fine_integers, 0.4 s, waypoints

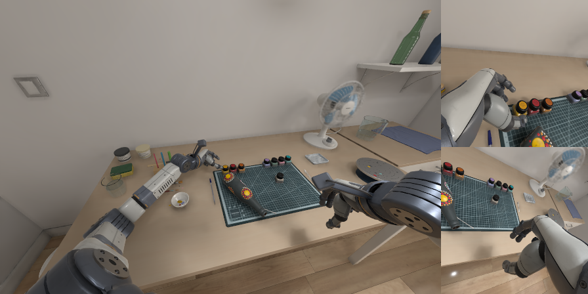R 450 -66 192, 2 2 -100, 98 18 2, 46, tips 15 16 125, 24 77 126, 6 77 126, -10 40 66, -21 39 59. L 570 352 86, 55 -55 -62, -70 -71 1, 34, tips 15 -13 124, 15 -81 125, 6 -44 74, -10 -40 66, -22 -39 60. Camera 114 48 543, 70 45 -56, 54 -84 0
45005,-6590,19220,20060,24164,408,4635,1497,1593,12450,2354,7707,12556,629,7750,12565,-1030,4023,6563,-2131,3939,5939,57049,35172,8551,23708,-9709,11400,3378,1476,-1332,12429,1471,-8051,12528,649,-4368,7402,-1009,-4038,6609,-2156,-3916,5970

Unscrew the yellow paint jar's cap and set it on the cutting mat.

45014,-6589,19228,20056,24159,401,4678,1548,1640,12417,2336,7708,12565,633,7699,12579,-1036,4013,6562,-2177,3952,5881,56514,36018,6977,23720,-9695,11388,3380,1461,-1251,12487,1458,-8094,12530,650,-4369,7413,-1012,-4043,6625,-2098,-3922,5886
